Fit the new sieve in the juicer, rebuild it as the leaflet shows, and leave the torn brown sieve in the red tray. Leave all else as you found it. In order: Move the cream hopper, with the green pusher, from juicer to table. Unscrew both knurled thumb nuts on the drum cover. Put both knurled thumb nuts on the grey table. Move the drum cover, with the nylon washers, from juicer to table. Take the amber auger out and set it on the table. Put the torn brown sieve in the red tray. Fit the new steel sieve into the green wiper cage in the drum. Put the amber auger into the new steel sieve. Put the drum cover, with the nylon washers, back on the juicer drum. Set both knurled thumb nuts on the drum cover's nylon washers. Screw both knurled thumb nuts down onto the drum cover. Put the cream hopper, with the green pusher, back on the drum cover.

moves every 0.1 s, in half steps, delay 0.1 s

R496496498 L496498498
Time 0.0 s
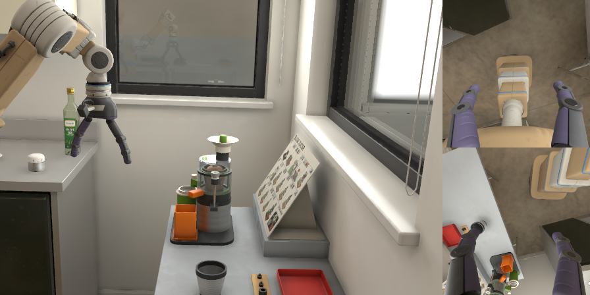C515 R429586548500600500404500530126t500426646i500574647e416507493 L330604576500600500596500470126t500575646i500426647e278529586

R496492498 L496492498
R496480498e501484504 L496480498e503484498
R496464498e501466504 L496464498e503466498
R496452498e498456504 L496452498e502456496
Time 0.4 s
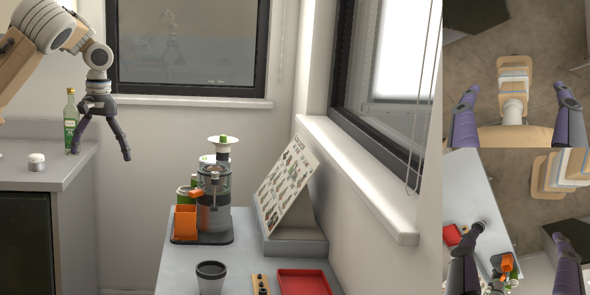C515 R429583548500600500404500530126t500426646i500574647e416505493 L330602576500600500596500470126t500575646i500426647e278527586

R496446498e496454505 L496448498e501454494
R497448500e496456505 L497452500e502456496
R499454498e499458506 L497454500e502458496
R499458498e501460504 L498458497e503460498
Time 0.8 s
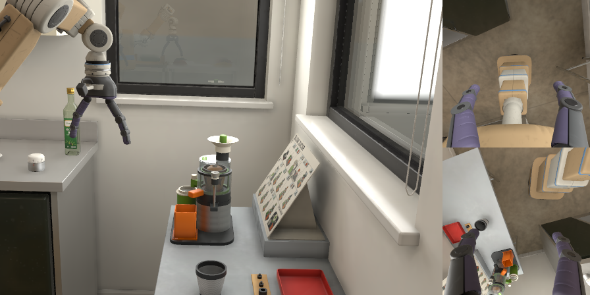C515 R429572548500600500404500529126t500426646i500574647e415495493 L330591576500600500596500471126t500575646i500426647e278517585

R496458498e502460503 L498460497e503462498
R496460498e502462503 L496462498e503462498
R496468498e506464505 L496468498e503466500
R496482498e506478505 L496482498e504480502
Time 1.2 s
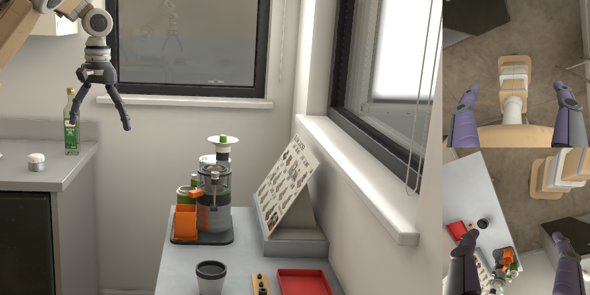C515 R429564548500600500404500530126t500426646i500574647e415487493 L330583576500600500596500470126t500575646i500426647e278508585

R497494500
hold
hold
hold
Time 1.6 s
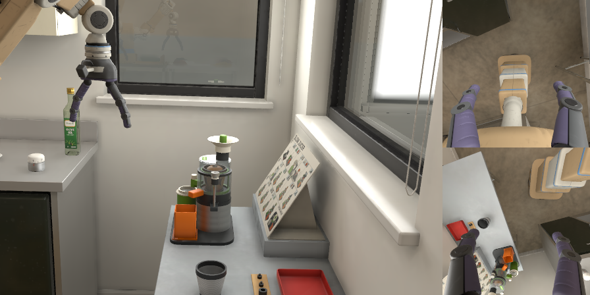C515 R429563548500600500404500530126t500426646i500574647e416484494 L330582576500600500596500470126t500575646i500426647e278506586

hold
B503499495
R496496498 B509497486
L498498501 B517495474
B524493463
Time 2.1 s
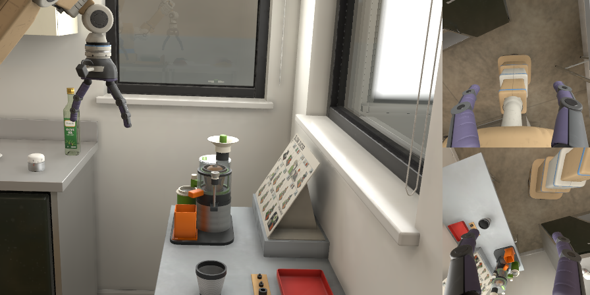C515 R430563547500600500405500531126t500426646i500574647e417484493 L332582577500600500595500469126t500575646i500426647e281506587

B531490453
B536488445
B539487440
B540486438
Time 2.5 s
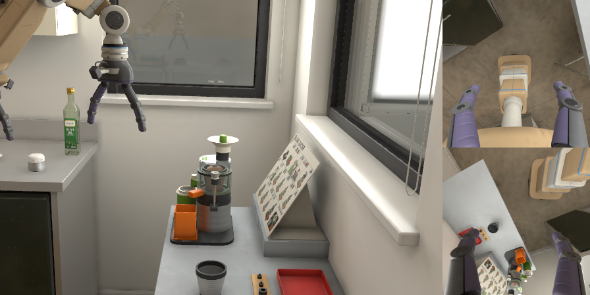C515 R443563540500600500410500544126t500426646i500574647e421484489 L349582583500600500590500456126t500575646i500426647e299506600

B540486437
B539487439
B536488444
B533489450
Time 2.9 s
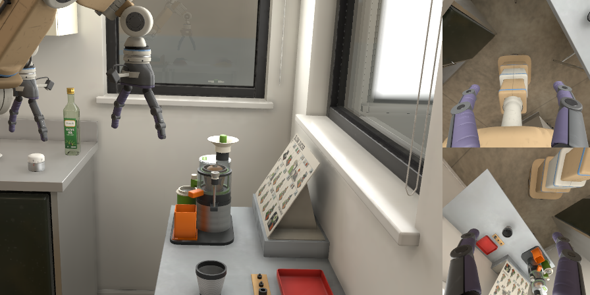C515 R457563528500600500420500560126t500426646i500574647e426484480 L373582587500600500580500440126t500575646i500426647e327506613

B526491460
B520494469
B512496481
B505498492
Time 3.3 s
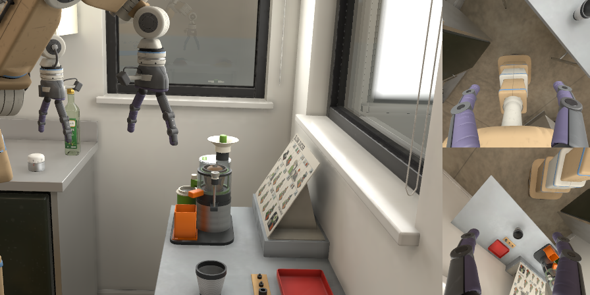C515 R465563518500600500428500570126t500426646i500574647e428484474 L390582587500600500572500430126t500575646i500426647e347506619

B503500499
B506501499
B510501497
B514502495
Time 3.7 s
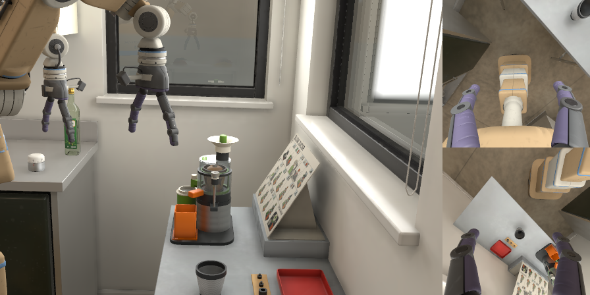C515 R466562517500600500429500571126t500426646i500574647e430484476 L392582588500600500571500429126t500575646i500426647e351506622

B518502494
B522503493
B525503492
B529503491
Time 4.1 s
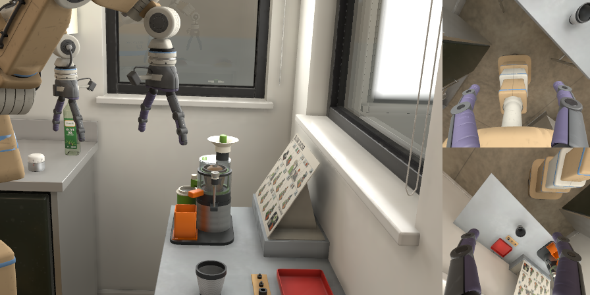C515 R471563521500600500431500572126t500426646i500574647e433484479 L398582593500600500569500428126t500575646i500426647e356506626

B531503490
B534504489
B538504488
B541504487
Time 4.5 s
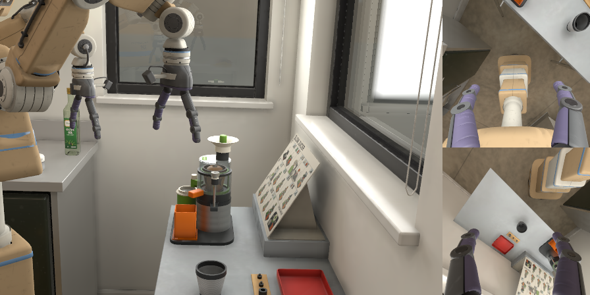C515 R479563527500600500433500574126t500426646i500574647e439484487 L407582602500600500567500426126t500575646i500426647e367506636

B542504486
B544504485
B546504485
B546505485
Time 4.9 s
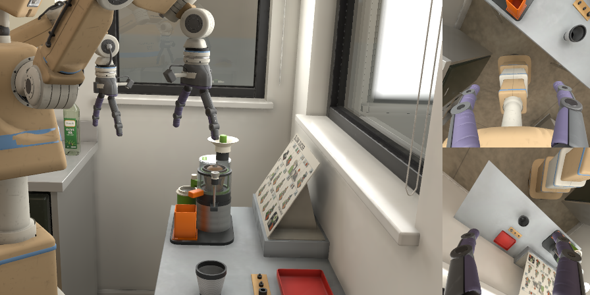C515 R489563535500600500436500577126t500426646i500574647e448484497 L422582613500600500564500423126t500575646i500426647e383506649

B547505485
B547505485
B547504485
B547504484
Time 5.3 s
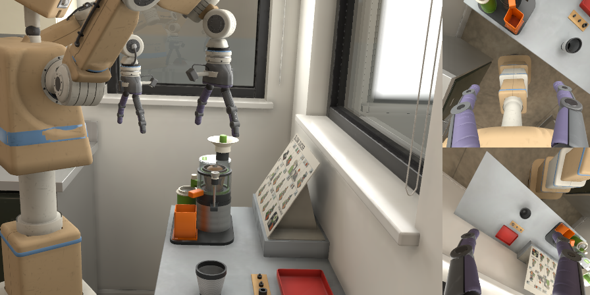C515 R502563544500600500439500580126t500426646i500574647e459484507 L437582624500600500560500420126t500575646i500426647e400506662

B546504485
B544505486
B542504487
B541504486
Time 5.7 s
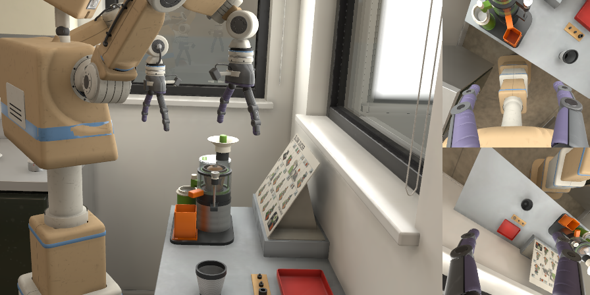C515 R515563552500600500443500582126t500426646i500574647e470484516 L454582635500600500557500418126t500575646i500426647e419506674

B538504487
B536504488
B534503489
B530503490
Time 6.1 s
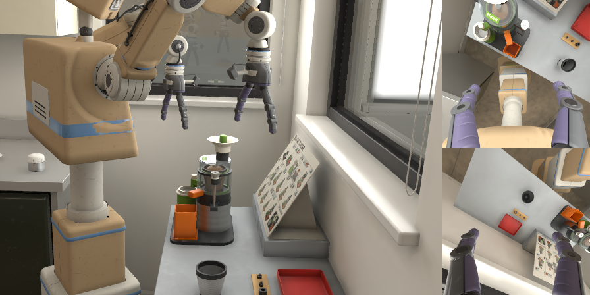C515 R525563558500600500446500584126t500426646i500574647e480484524 L468582643500600500554500416126t500575646i500426647e434506684

B526503492
B523503493
B519502494
B516501495
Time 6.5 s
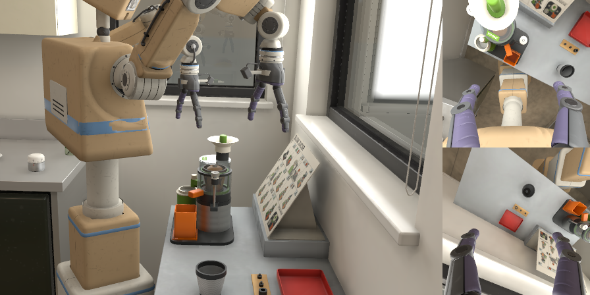C515 R533563562500600500449500586126t500426646i500574647e487484530 L478582649500600500551500414126t500575646i500426647e446506691

B512501496
B507501497
hold
hold
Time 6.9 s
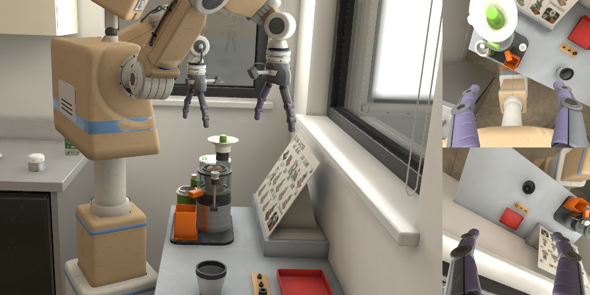C515 R537563563500600500450500586126t500426646i500574647e490484532 L483582651500600500550500414126t500575646i500426647e451506693

hold
hold
hold
hold
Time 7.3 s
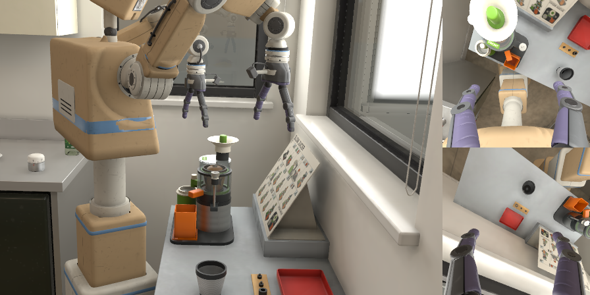C515 R537563563500600500450500586126t500426646i500574647e490484532 L483582651500600500550500414126t500575646i500426647e451506693

R496498498502502499500
R493498490504504499500
R493500480507508500500
R494506475509512499500
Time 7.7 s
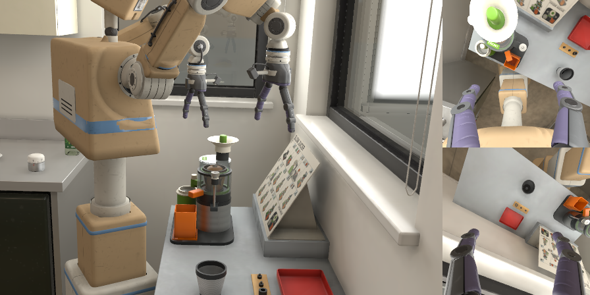C515 R537563563500600502451499587126t500426646i500574647e489484530 L483582651500600500550500414126t500575646i500426647e451506693

R492512471512514499500e487520460
R488516469516516501500e482528454
R485522472518516502500e484540445
R483534475521518502500e485552440
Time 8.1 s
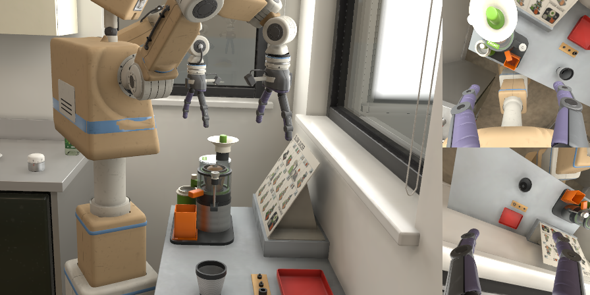C515 R536566556500599511460490591126t500426646i500574647e486489521 L483582651500600500550500414126t500575646i500426647e451506693

R480542485525516504500
R477550499527514508500
R475556517529508509500
R475560537530504511500e513590459
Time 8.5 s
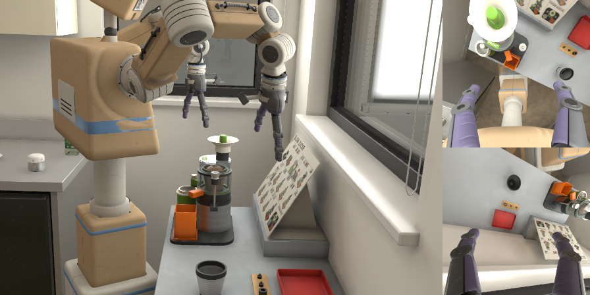C515 R532575553499595530472471592126t500426646i500574647e483503508 L483582651500600500550500414126t500575646i500426647e451506694

R473560558531498513500e524600468
R469556581529492514500e536600482
R466548597525484512500e548596496
R460540611524478510500e559590515
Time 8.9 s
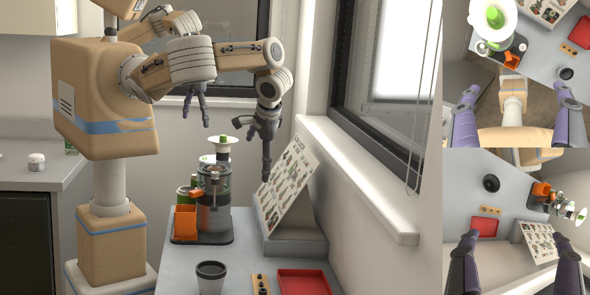C515 R527588566490586550475449582126t500426646i500574647e487523501 L483582651500600500550500414126t500575646i500426647e451506694

R457528616519472506500e568576531
R451516615514466502500e573562544
R447508608510462500500e575542558
R444504601504460495500e580518569
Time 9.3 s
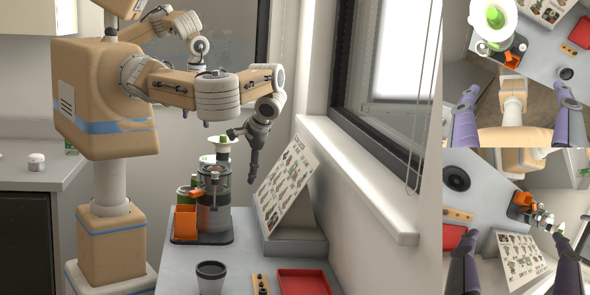C515 R516596593471576558460436565126t500426646i500574647e506542511 L483582651500600500550500414126t500575646i500426647e451506694

R447500581498460490500e573496573
R450500564492460486500e567478578
R457500547487464482500e555460579
R465502530484466477500e542444578
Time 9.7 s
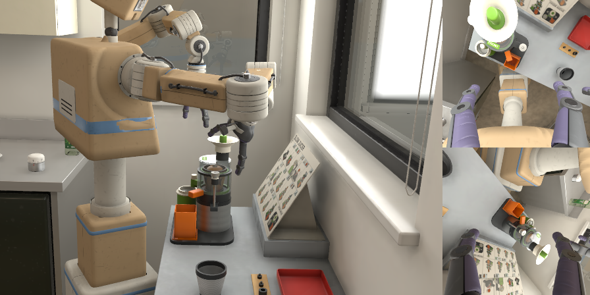C515 R505597610462581545437442552126t500426646i500574647e520538528 L483582651500600500550500414126t500575646i500426647e451506693

R476504514480468472500e533436575
R491504501478474472500e522434570
R501502492478480472500e509428565
R511500485478482472500e500426556
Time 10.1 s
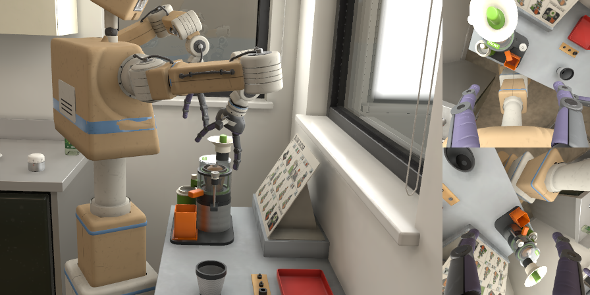C515 R502599612470592526419460544126t500426646i500574647e524527540 L483582651500600500550500414126t500575646i500426647e451506693

R518498480479486473500e495434545
R521494478482490474500e489440540
R523492477484492477500e486448532
R519492479485494482500e487456526
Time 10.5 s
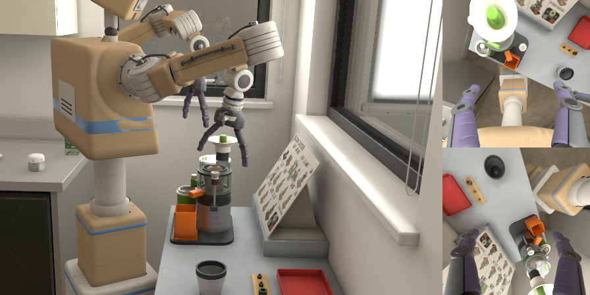C515 R507599607487599510409485539126t500426646i500574647e523512550 L483582651500600500550500414126t500575646i500426647e451506693

R516490484489496484500e487466524
R512492489492498489500e491478516
R505494494495500493500e496488508
hold
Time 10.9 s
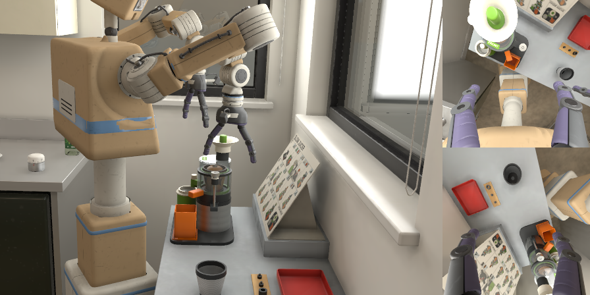C515 R511598603499600501407498536126t500426646i500574647e520505554 L483582651500600500550500414126t500575646i500426647e451506693

hold
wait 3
R494496502
R492494503
hold
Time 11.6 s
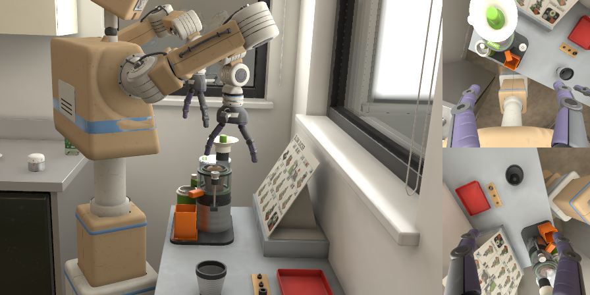C515 R511597603500600500407500537126t500426646i500574647e520504555 L483582651500600500550500414126t500575646i500426647e451506693

hold
hold
R495496521505500497500t500502500i500499500 L488502518e495496518
R493492542511500495500t500514504i500479505 L479510537e489490540
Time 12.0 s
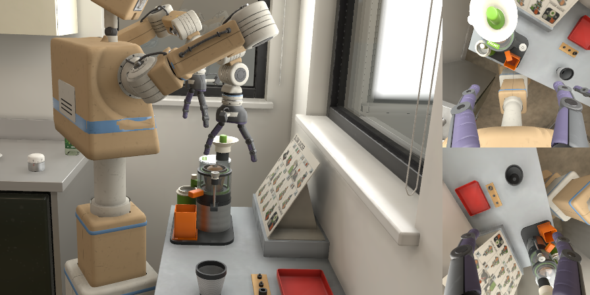C515 R511597603500600501407500537126t500426646i500574647e520504555 L483582651500600500550500413126t500575646i500426647e451506693

R491490570514500495500t500503500i500497500 L468516562e478482562
R490488590515500494500t500517503i500473504 L460522579e467476572
R490486600515500494500t500496498i500505498 L456524590e460476575
R491486602515500494500t500494498i500509497 L454526591e461488576
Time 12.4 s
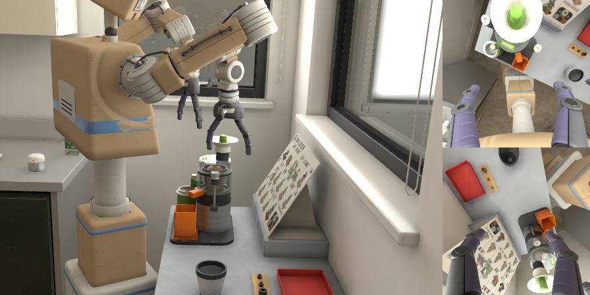C515 R510595620504599510407500537100t500439649i500556651e520503564 L476586665500600500550500414126t500575646i500426647e446502706

R491488602514500495500 L454526588
R490490600513500494500 L456526587
R489490603513500494500 L456526590
R489492603514500495500 L454524588
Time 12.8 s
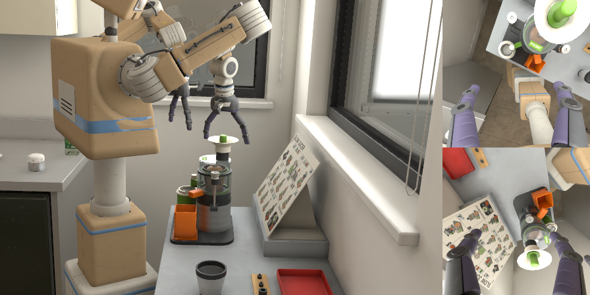C515 R508593642508598519407500537123t500430646i500569647e518502580 L467593685500600500550500414126t500575646i500426647e437502723

R490494600514500495500e479508568 L456524587
R490496597513500494500e475510569 L456526587
R492500586511500495500e478516559 L458526586
R494506568511498495500e485518545 L460524579
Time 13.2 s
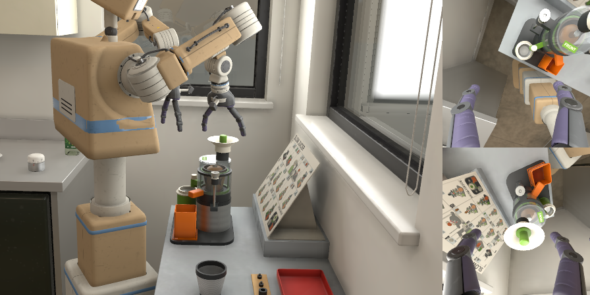C515 R506593665511595528407500537124t500429646i500569647e513504595 L457599705500600499550499414126t500575646i500426647e425507739

R497510541508500497500 L468518562
R498508518504500499500 L477512543
R500504503 L489504520
L497498502
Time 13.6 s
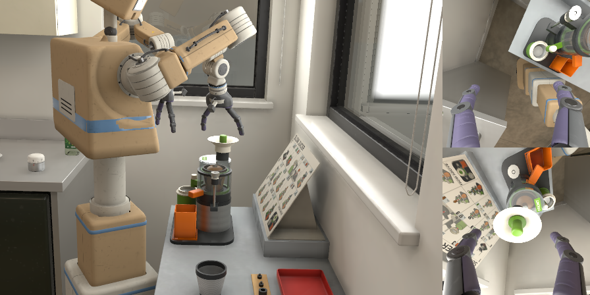C515 R506595674512594531407500536124t500429646i500569647e511507603 L451603718500600499550500414126t500575646i500426647e414511748

hold
hold
hold
hold
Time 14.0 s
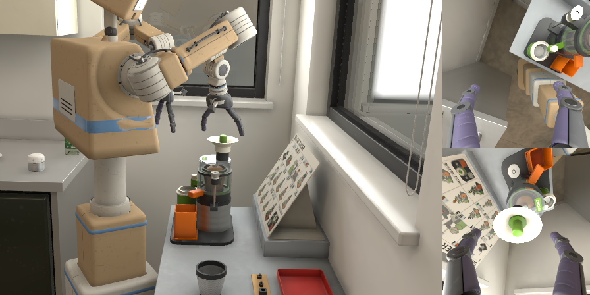C515 R506595674512594532407500536124t500429646i500569647e511507603 L451603718500600500550500414126t500575646i500426647e413511748

R501498494 L499496496
R501498492 L498494494
hold
L499496496
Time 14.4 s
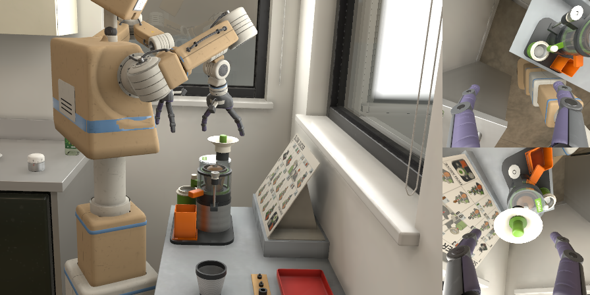C515 R506595673512594532407500536124t500429646i500569647e511507602 L451603717500600500550500414126t500575646i500426647e413511748

hold
hold
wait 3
R500506507t500504501i500497501
R503516518t500507501i500491502
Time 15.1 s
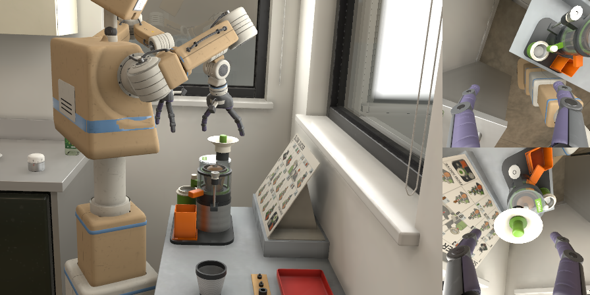C515 R506595673512594532407500536123t500429646i500569647e511507602 L451602717500600500550500414126t500575646i500426647e413511748

R501528519t500502500i500497500
R499534513t500504501i500494502
R499526506t500498499i500504499
R499518498t500498499
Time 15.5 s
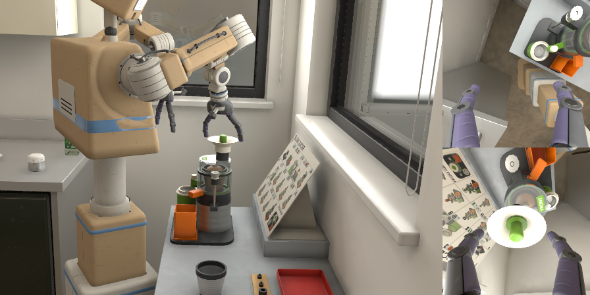C515 R507602677512594531407500536112t500435647i500563648e510512607 L451603718500600500550500414126t500575646i500426647e413511748

Ri500504498
hold
hold
Rt500512500i500490500
Ri500488500
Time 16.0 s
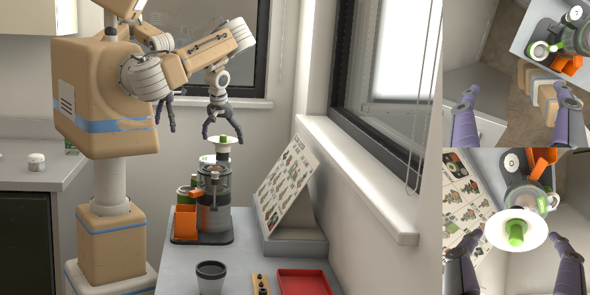C515 R507604677512594532407500536119t500432646i500567647e511514608 L451602717500600500550500413126t500575646i500426647e413511748

Rt500504500i500499500
Rt500500501i500495502
Rt500504502i500489503
hold
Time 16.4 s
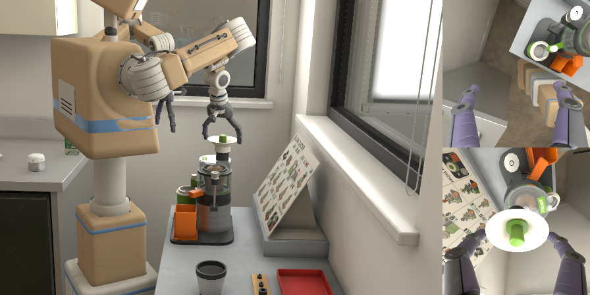C515 R507604677512594532407500536108t500439646i500563647e511514608 L451603717500600500550500414126t500575646i500426647e413511748

Rt500508501i500490501
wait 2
Ri500490501
R498498497
R498492497
R498480497
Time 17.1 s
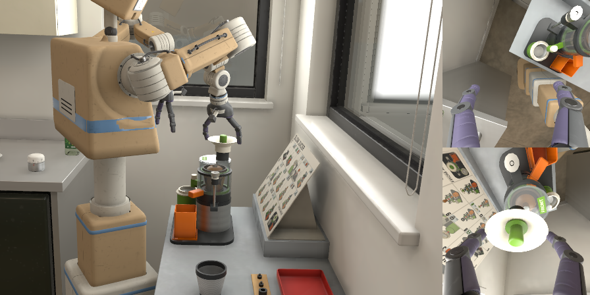C515 R507604677512594532407500536105t500439647i500560647e511514608 L451603717500600500550500414126t500575646i500426647e413511748

R500462497
R499444496
R499438496
R501440494e488464486
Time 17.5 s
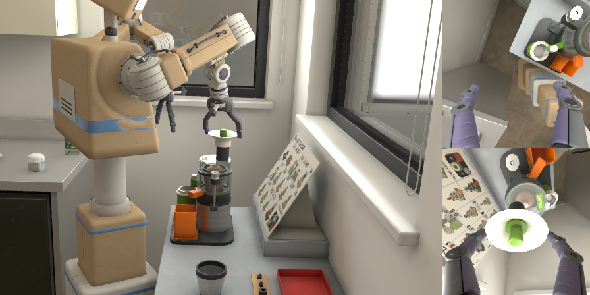C515 R507595677512594532407500536105t500439647i500560647e509508605 L451603717500600500550500414126t500575646i500426647e413511748

R511452480500494500500
R527464454500484500500
R535484429500476500500
R536506409500474500500
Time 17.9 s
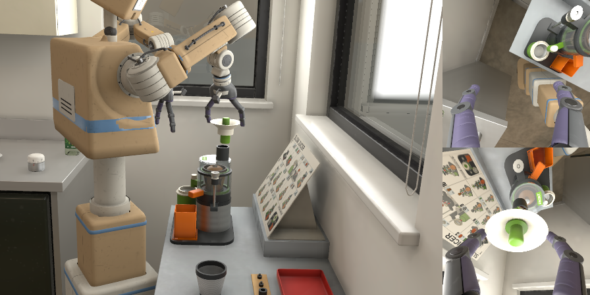C515 R509587673511594532405500531105t500439647i500560647e511503599 L451603718500600500550500414126t500575646i500426647e413511748

R526526401500472500500
R510540403500474500500e535520414
R499550408500478500500e528526424
R490556409498480501500e527534427
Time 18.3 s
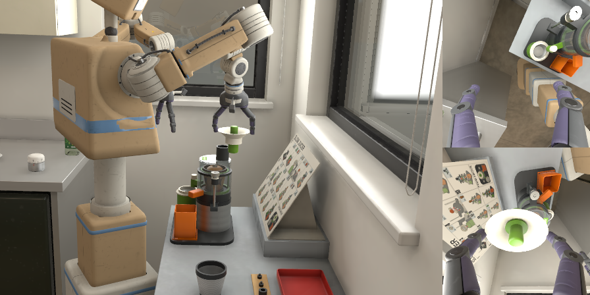C515 R515592654504594535401500511105t500439647i500560647e520505579 L451602717500600500550500414126t500575646i500426647e413511748

R484562414498480501500e524540437
R480566419498482501500
R475570422500484500500
R470572426500484500500
